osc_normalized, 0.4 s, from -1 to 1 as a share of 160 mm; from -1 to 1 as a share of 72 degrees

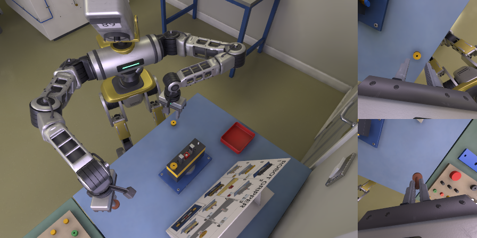R 588 -244 194, 0 0 -100, 90 -44 0, 11. L 288 110 88, 0 0 -100, -82 -58 0, 40. Base. Camera 887 -154 965, -52 26 -81, 44 90 0

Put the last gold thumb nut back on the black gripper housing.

[0.000, 0.000, 0.000, 0.000, 0.000, 0.000, 0.89, -0.001, 0.000, -0.211, 0.002, 0.001, 0.082, 0.28, 0.000, 0.000, 0.000]
